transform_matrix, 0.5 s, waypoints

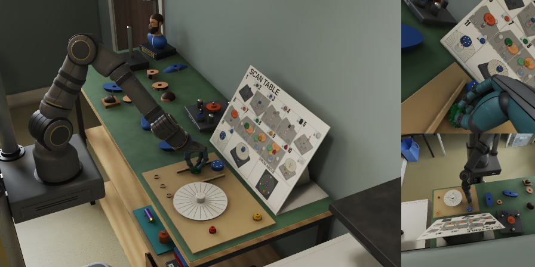R 455 -169 32, 0 0 -100, 100 0 0, 7, tips 14 27 104, 19 46 105, 5 47 105. Base. Camera -102 -1350 1037, 36 75 -56, 90 -44 0
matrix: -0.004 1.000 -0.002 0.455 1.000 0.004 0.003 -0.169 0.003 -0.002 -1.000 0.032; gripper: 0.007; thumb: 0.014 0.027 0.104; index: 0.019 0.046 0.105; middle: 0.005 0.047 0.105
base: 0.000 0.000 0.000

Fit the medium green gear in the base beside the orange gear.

matrix: -0.090 0.996 -0.001 0.496 0.996 0.090 0.001 -0.097 0.001 -0.001 -1.000 0.084; gripper: 0.000; thumb: 0.013 0.032 0.103; index: 0.019 0.044 0.105; middle: 0.005 0.042 0.103
